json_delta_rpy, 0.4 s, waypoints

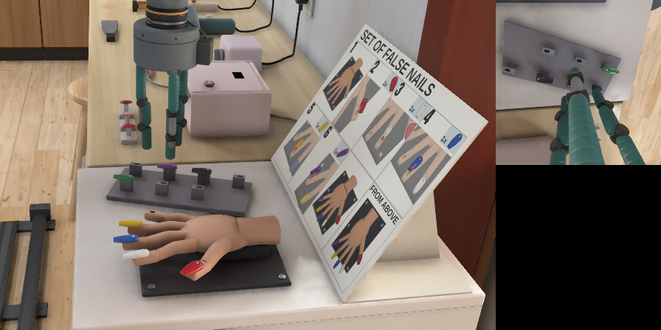R 365 -433 89, -1 1 -100, -66 75 2, 44. Camera -639 -332 574, 86 -21 -46, -21 -98 6

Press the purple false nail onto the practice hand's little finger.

{"arm": {"position": {"x": 20.4, "y": -8.0, "z": -15.9}, "rotation": {"roll": -0.7, "pitch": -0.7, "yaw": -1.0}}}
